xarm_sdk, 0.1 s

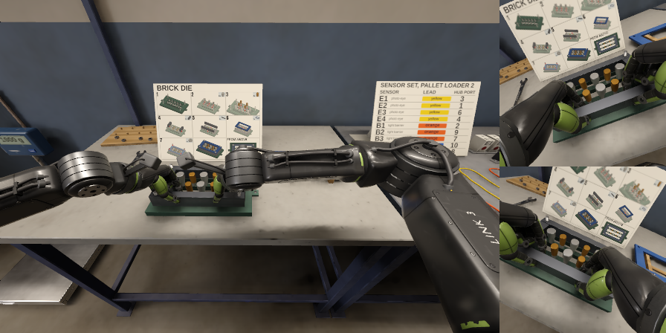R 451 96 63, -1 33 -94, 100 4 0, 6, tips 16 33 123, 16 63 125, 7 45 63, -10 43 56, -22 42 51. L 452 207 62, 3 -34 -94, -100 -5 -2, 7, tips 15 -32 124, 16 -62 125, 7 -45 63, -10 -43 56, -22 -42 51. Base. Camera 111 3 440, 78 0 -62, 0 -100 0
right.set_servo_cartesian([450.6, 95.5, 62.9, 179.8, -19.6, 92.4])
right.set_gripper_position(52)
right.move_thumb(15.6, 33.2, 123.5)
right.move_index(15.9, 63.3, 125.1)
right.move_middle(6.7, 44.8, 63.0)
right.move_ring(-10.3, 42.8, 55.7)
right.move_little(-22.2, 42.0, 50.7)
left.set_servo_cartesian([452.4, 206.7, 62.2, -178.9, -20.1, -87.8])
left.set_gripper_position(58)
left.move_thumb(15.1, -31.6, 124.3)
left.move_index(15.8, -61.6, 125.3)
left.move_middle(6.9, -44.7, 63.0)
left.move_ring(-10.3, -42.8, 56.0)
left.move_little(-22.0, -42.0, 50.9)
base.move(0.0, 0.0, 0.0)

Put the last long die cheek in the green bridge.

right.set_servo_cartesian([450.6, 92.4, 57.7, 179.8, -19.3, 92.5])
right.set_gripper_position(0)
right.move_thumb(16.6, 68.2, 105.4)
right.move_index(22.2, 26.4, 105.1)
right.move_ring(-10.7, 42.2, 56.2)
right.move_little(-21.8, 42.1, 50.8)
left.set_servo_cartesian([452.4, 206.6, 56.9, -178.8, -20.1, -87.7])
left.set_gripper_position(0)
left.move_thumb(23.2, -70.7, 104.2)
left.move_index(23.3, -24.8, 104.3)
left.move_middle(6.9, -44.8, 63.1)
left.move_ring(-10.6, -42.3, 56.0)
left.move_little(-21.6, -42.0, 50.8)
base.move(0.0, -0.1, 0.0)
